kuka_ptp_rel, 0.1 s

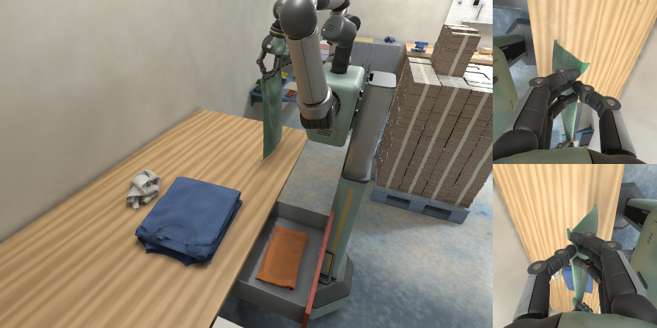R joints 167 29 -99 120 -79 60 1, 315 -94 1312, 21 0 -98, -98 -2 -21, 1, tips 0 -7 144, 23 2 144, 0 12 148, -23 3 144. L joints 168 30 -100 121 -81 61 2, 314 108 1311, 20 1 -98, 98 2 20, 0, tips 0 5 143, 23 -1 144, 0 -13 148, -23 0 144. Torso joints 726. Base. Camera -59 1190 1635, 32 -77 -55, -92 -40 3

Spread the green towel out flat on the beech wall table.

R: PTP_REL {A1 0.09, A2 0.07, A3 0.13, A4 0.11, A5 -0.01, A6 0.09, A7 0.12}
R: GRIP(0.0)
L: PTP_REL {A1 0.09, A2 0.03, A3 0.13, A4 0.09, A5 0.00, A6 0.10, A7 0.13}
